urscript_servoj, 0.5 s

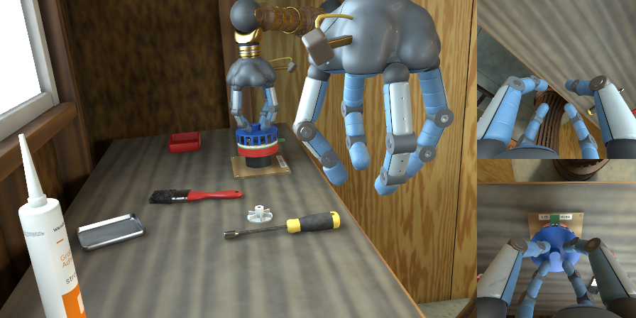R joints 62 60 -90 107 61 -98 4, 628 -312 1069, 0 0 -100, 78 62 0, 42, tips 0 -31 179, 31 0 178, 0 31 179, -31 0 179. L joints 68 77 -86 105 78 -97 -150, 645 421 1199, 0 0 -100, 99 -11 0, 56, tips 0 38 179, 38 0 179, 0 -38 179, -38 0 179. Torso joints 564. Base. Camera 863 868 1383, -14 -94 -32, -98 18 -9
servoj([1.0882, 1.0444, -1.5790, 1.8669, 1.0595, -1.7108, 0.0722]) # right
rq_move(200) # right
set_thumb([0.000, -0.031, 0.179]) # right
set_index([0.031, 0.000, 0.178]) # right
set_middle([0.000, 0.031, 0.179]) # right
set_ring([-0.031, 0.000, 0.179]) # right
servoj([1.1869, 1.3360, -1.5002, 1.8348, 1.3590, -1.6916, -2.6225]) # left
rq_move(182) # left
set_thumb([0.000, 0.038, 0.179]) # left
set_index([0.038, 0.000, 0.179]) # left
set_middle([0.000, -0.038, 0.179]) # left
set_ring([-0.038, 0.000, 0.179]) # left
set_torso([0.564])
set_base([0.000, 0.000, 0.0000])

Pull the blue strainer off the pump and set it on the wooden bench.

servoj([1.0891, 1.0448, -1.5774, 1.8708, 1.0610, -1.7105, 0.0682]) # right
rq_move(217) # right
set_thumb([0.000, -0.022, 0.179]) # right
set_index([0.023, 0.000, 0.178]) # right
set_middle([0.000, 0.023, 0.179]) # right
set_ring([-0.023, 0.000, 0.178]) # right
set_base([0.000, 0.000, 0.0001])
